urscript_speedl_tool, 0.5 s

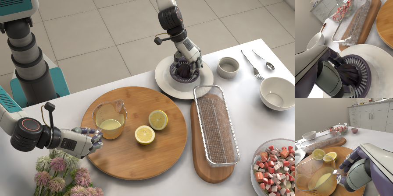R -120 925 526, 42 65 63, 83 0 -55, 13, tips 15 32 122, 20 61 122, 4 61 123, -12 56 120, -28 57 108. L 196 991 865, 0 100 -1, -80 0 60, 50, tips 15 -14 122, 21 -79 123, 4 -79 123, -12 -73 120, -28 -94 102. Camera 1056, 4 81 59, 100 -5 0

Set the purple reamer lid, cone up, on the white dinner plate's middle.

speedl(in_tool([0.000, 0.000, 0.000, 0.00, 0.00, 0.00]), a=5) # right
rq_move(255) # right
set_thumb([0.000, 0.000, 0.000]) # right
set_index([0.000, 0.000, 0.000]) # right
set_middle([0.000, 0.000, 0.000]) # right
set_ring([0.000, 0.000, 0.000]) # right
set_little([0.000, 0.000, 0.000]) # right
speedl(in_tool([-0.001, 0.000, 0.018, 0.00, 0.00, 0.00]), a=5) # left
rq_move(157) # left
set_thumb([0.000, 0.000, 0.000]) # left
set_index([0.000, 0.000, 0.000]) # left
set_middle([0.000, 0.000, 0.000]) # left
set_ring([0.000, 0.000, 0.000]) # left
set_little([0.000, 0.000, 0.000]) # left
